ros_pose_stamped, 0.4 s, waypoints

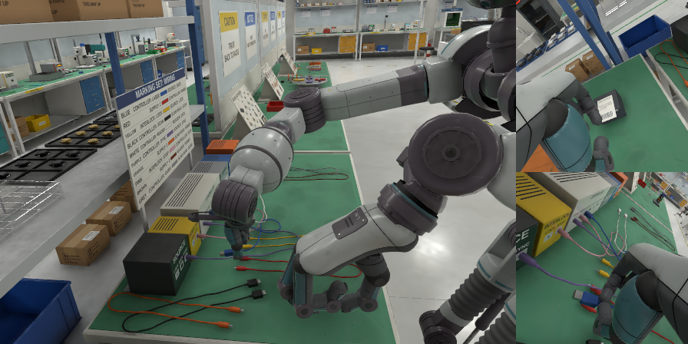R 685 68 80, -1 0 -100, 8 -100 0, 0, tips 24 47 133, 28 66 135, 9 54 85. L 467 494 308, 0 1 -100, -98 -18 0, 10, tips 24 -37 133, 26 -80 135, 9 -54 93. Base. Camera 495 863 675, 14 -90 -40, -99 -14 -5
right_pose: {position: {x: 0.6846, y: 0.0683, z: 0.0796}, orientation: {x: -0.999, y: -0.038, z: 0.007, w: 0.001}}
right_gripper: {position: 0.0000}
right_thumb: {thumb_x: 0.0241, thumb_y: 0.0467, thumb_z: 0.1331}
right_index: {index_x: 0.0276, index_y: 0.0664, index_z: 0.1352}
right_middle: {middle_x: 0.0088, middle_y: 0.0544, middle_z: 0.0849}
left_pose: {position: {x: 0.4667, y: 0.4939, z: 0.3082}, orientation: {x: -0.767, y: 0.642, z: 0.001, w: 0.004}}
left_gripper: {position: 0.0096}
left_thumb: {thumb_x: 0.0240, thumb_y: -0.0371, thumb_z: 0.1329}
left_index: {index_x: 0.0262, index_y: -0.0798, index_z: 0.1354}
left_middle: {middle_x: 0.0087, middle_y: -0.0544, middle_z: 0.0933}
base: {forward: 0.0000, left: 0.0000, turn_left: 0.000}

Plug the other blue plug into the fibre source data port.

right_pose: {position: {x: 0.7100, y: 0.0971, z: 0.0579}, orientation: {x: -0.996, y: 0.084, z: 0.007, w: -0.003}}
right_thumb: {thumb_x: 0.0249, thumb_y: 0.0506, thumb_z: 0.1312}
right_index: {index_x: 0.0284, index_y: 0.0623, index_z: 0.1332}
right_middle: {middle_x: 0.0087, middle_y: 0.0544, middle_z: 0.0848}
left_pose: {position: {x: 0.4668, y: 0.4933, z: 0.3087}, orientation: {x: -0.767, y: 0.642, z: 0.000, w: 0.004}}
left_gripper: {position: 0.0092}
left_thumb: {thumb_x: 0.0240, thumb_y: -0.0369, thumb_z: 0.1330}
left_index: {index_x: 0.0262, index_y: -0.0799, index_z: 0.1354}
left_middle: {middle_x: 0.0087, middle_y: -0.0544, middle_z: 0.0934}
